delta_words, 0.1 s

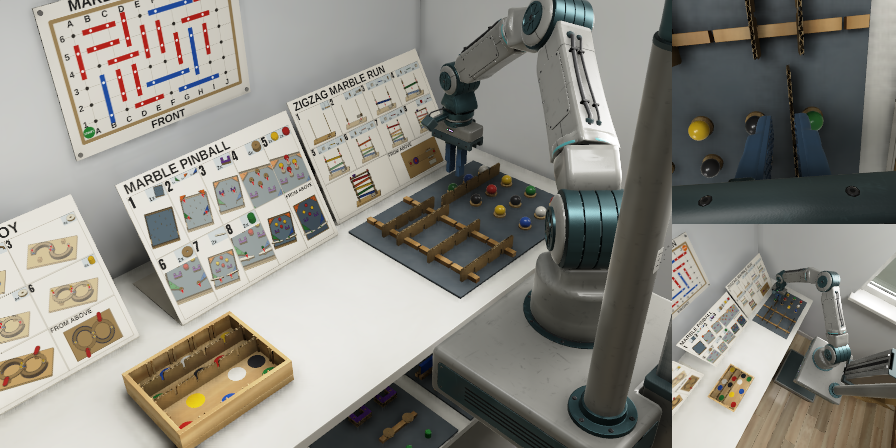R 226 880 1482, -1 100 -1, -67 0 75, 17. Base. Camera 1741, -3 57 82, 100 6 0

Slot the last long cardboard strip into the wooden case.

R right 31 down 5 away 34 tipaway 0 B500500500
